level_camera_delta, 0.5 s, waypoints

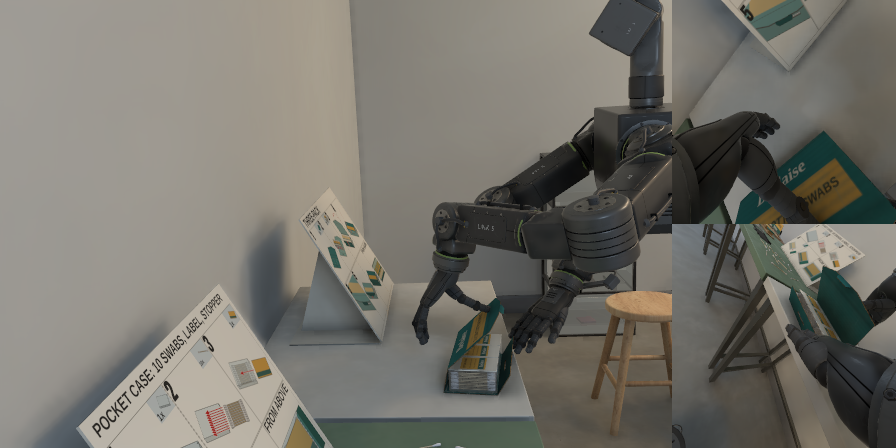R 378 534 1314, -4 100 -3, -81 -5 -59, 24, tips 47 87 62, 22 120 81, 4 129 86, -15 121 83, -34 103 71. L 185 458 1267, 40 91 -11, 88 -41 -25, 81, tips 14 28 93, 17 -98 99, 3 -99 100, -10 -99 97, -24 -96 80. Base. Camera 532, -1 19 98, 100 7 0

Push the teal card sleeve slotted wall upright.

R494497501500500500499t501500500m500500500r499501498 L526538494497500492500t501500500i500500500m500500500r500500500l500500500 B500500500
